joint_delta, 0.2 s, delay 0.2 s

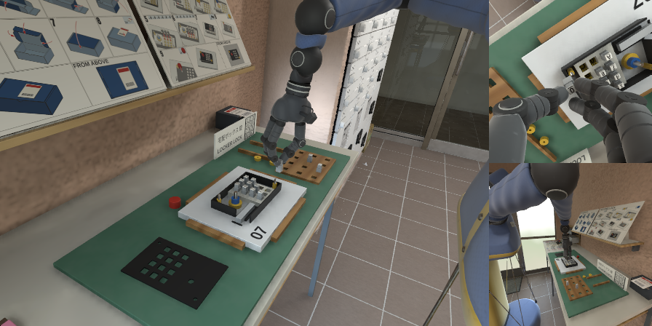R joints 105 56 -111 134 -72 -4 110, 576 -259 132, 10 10 -99, 56 81 14, 3, tips 0 -14 176, 15 14 178, -15 8 177. Torso joints 715. Base. Camera 289 493 522, 41 -79 -46, -87 -49 6

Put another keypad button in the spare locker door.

R464431501480526469545498t500501499i500498499 T499 B500500500
